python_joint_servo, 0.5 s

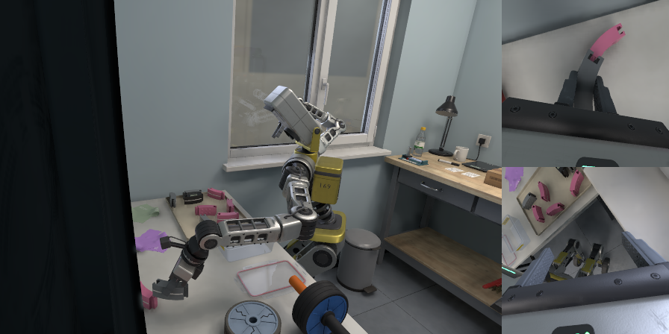R joints 57 119 -8 130 -34 82 18, 240 -267 329, 38 40 -83, 37 -89 -26, 110. L joints 103 110 -97 72 -82 65 -27, 287 725 89, 51 12 -85, 23 -97 0, 26. Torso joints 301. Base. Camera -124 1368 705, 27 -91 -32, -95 -31 6
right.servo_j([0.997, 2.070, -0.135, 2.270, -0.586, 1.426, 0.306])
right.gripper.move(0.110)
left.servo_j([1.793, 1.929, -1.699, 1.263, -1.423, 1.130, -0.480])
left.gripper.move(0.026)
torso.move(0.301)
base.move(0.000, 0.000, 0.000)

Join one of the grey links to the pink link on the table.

right.servo_j([0.998, 2.071, -0.135, 2.271, -0.585, 1.426, 0.306])
left.servo_j([1.771, 1.901, -1.714, 1.277, -1.451, 1.096, -0.411])
left.gripper.move(0.016)
